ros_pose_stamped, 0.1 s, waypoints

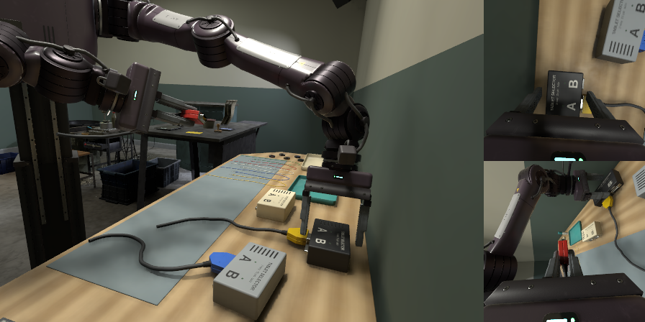R 427 262 245, 2 95 -30, 23 -30 -93, 15. L 636 459 48, 16 -20 -97, -79 -61 0, 88. Camera 938 61 299, -82 52 -25, 53 85 5
right_pose: {position: {x: 0.4268, y: 0.2616, z: 0.2455}, orientation: {x: -0.802, y: -0.086, z: -0.076, w: 0.587}}
right_gripper: {position: 0.0151}
left_pose: {position: {x: 0.6358, y: 0.4591, z: 0.0477}, orientation: {x: 0.890, y: -0.436, z: 0.117, w: 0.056}}
left_gripper: {position: 0.0876}

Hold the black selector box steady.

right_pose: {position: {x: 0.4262, y: 0.2617, z: 0.2460}, orientation: {x: -0.800, y: -0.090, z: -0.076, w: 0.588}}
right_gripper: {position: 0.0000}
left_pose: {position: {x: 0.6364, y: 0.4579, z: 0.0427}, orientation: {x: 0.891, y: -0.434, z: 0.120, w: 0.053}}
left_gripper: {position: 0.0877}
